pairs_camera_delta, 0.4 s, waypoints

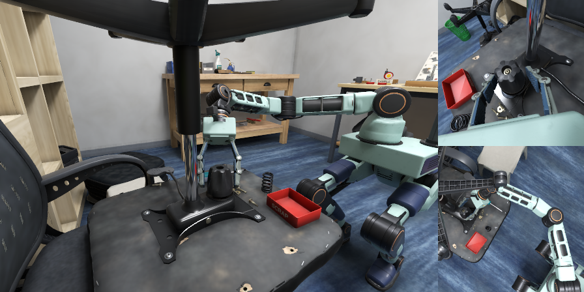R 1 89 551, 0 88 -47, -100 -1 -3, 77. Base. Camera 886, 0 -94 -33

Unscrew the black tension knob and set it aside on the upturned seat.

position x=+3 y=+1 z=+2 rotation rx=-4.0 ry=+21.0 rz=+8.2 | base forward=+0 left=+0 turn_left=+0.0
